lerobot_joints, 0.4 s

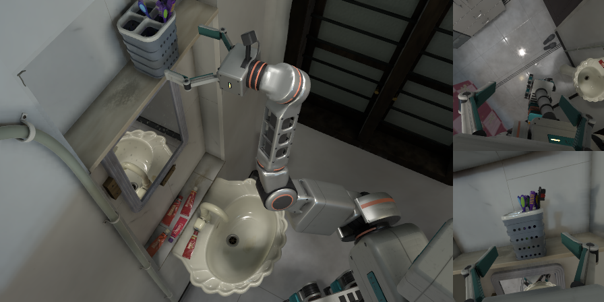R joints 121 10 13 67 104 108 126, 501 -637 1803, 72 -69 -5, -69 -72 1, 144. L joints -30 147 69 74 -116 160 152, 450 288 1465, 0 0 -100, 0 -100 0, 144. Torso joints 368. Camera 578 24 2472, -13 -48 -87, -96 28 -2
{"right_j1.pos": 121.5, "right_j2.pos": 10.1, "right_j3.pos": 13.5, "right_j4.pos": 67.2, "right_j5.pos": 104.1, "right_j6.pos": 108.1, "right_j7.pos": 125.8, "right_grip.pos": 100, "left_j1.pos": -29.8, "left_j2.pos": 146.5, "left_j3.pos": 68.7, "left_j4.pos": 74.0, "left_j5.pos": -115.9, "left_j6.pos": 159.6, "left_j7.pos": 151.7, "left_grip.pos": 100, "t1.pos": 368.3}

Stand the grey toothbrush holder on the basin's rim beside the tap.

{"right_j1.pos": 121.4, "right_j2.pos": 9.9, "right_j3.pos": 13.3, "right_j4.pos": 66.5, "right_j5.pos": 106.8, "right_j6.pos": 103.0, "right_j7.pos": 129.9, "right_grip.pos": 100, "left_j1.pos": -29.7, "left_j2.pos": 146.5, "left_j3.pos": 68.6, "left_j4.pos": 74.0, "left_j5.pos": -115.9, "left_j6.pos": 159.6, "left_j7.pos": 151.7, "left_grip.pos": 100, "t1.pos": 368.3}
